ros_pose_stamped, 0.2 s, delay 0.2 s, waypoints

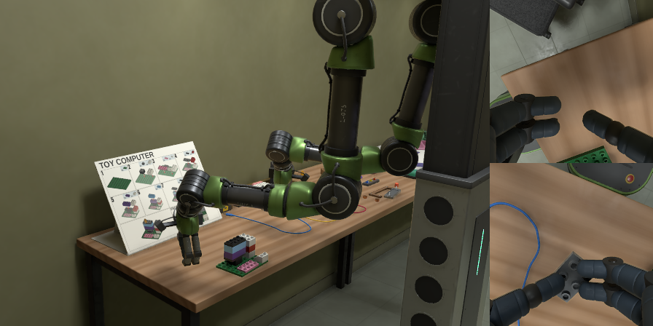R 457 -86 108, 0 -1 -100, -43 90 -1, 11, tips 0 -15 129, 12 13 130, -12 13 131. L 447 330 67, 0 0 -100, 90 -44 0, 19, tips 0 19 129, 12 -18 131, -12 -17 130. Base. Camera -494 1161 672, 64 -72 -26, -74 -67 2
right_pose: {position: {x: 0.4573, y: -0.0858, z: 0.1077}, orientation: {x: -0.220, y: 0.976, z: -0.007, w: 0.001}}
right_gripper: {position: 0.0109}
right_thumb: {thumb_x: 0.0000, thumb_y: -0.0147, thumb_z: 0.1285}
right_index: {index_x: 0.0115, index_y: 0.0134, index_z: 0.1305}
right_middle: {middle_x: -0.0115, middle_y: 0.0134, middle_z: 0.1306}
left_pose: {position: {x: 0.4473, y: 0.3301, z: 0.0670}, orientation: {x: 0.848, y: 0.531, z: -0.001, w: 0.000}}
left_gripper: {position: 0.0193}
left_thumb: {thumb_x: 0.0000, thumb_y: 0.0190, thumb_z: 0.1295}
left_index: {index_x: 0.0115, index_y: -0.0176, index_z: 0.1305}
left_middle: {middle_x: -0.0115, middle_y: -0.0174, middle_z: 0.1305}
base: {forward: 0.0000, left: 0.0000, turn_left: 0.000}

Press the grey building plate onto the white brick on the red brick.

right_pose: {position: {x: 0.4501, y: 0.0561, z: 0.0877}, orientation: {x: -0.382, y: 0.924, z: 0.001, w: 0.005}}
right_gripper: {position: 0.0000}
right_thumb: {thumb_x: 0.0000, thumb_y: -0.0086, thumb_z: 0.1255}
right_index: {index_x: 0.0115, index_y: 0.0085, index_z: 0.1283}
right_middle: {middle_x: -0.0115, middle_y: 0.0085, middle_z: 0.1284}
left_pose: {position: {x: 0.4474, y: 0.3297, z: 0.0672}, orientation: {x: 0.848, y: 0.531, z: -0.001, w: 0.001}}
left_gripper: {position: 0.0196}
left_thumb: {thumb_x: 0.0000, thumb_y: 0.0188, thumb_z: 0.1291}
left_index: {index_x: 0.0115, index_y: -0.0173, index_z: 0.1297}
left_middle: {middle_x: -0.0115, middle_y: -0.0174, middle_z: 0.1301}
base: {forward: 0.0001, left: 0.0000, turn_left: 0.000}
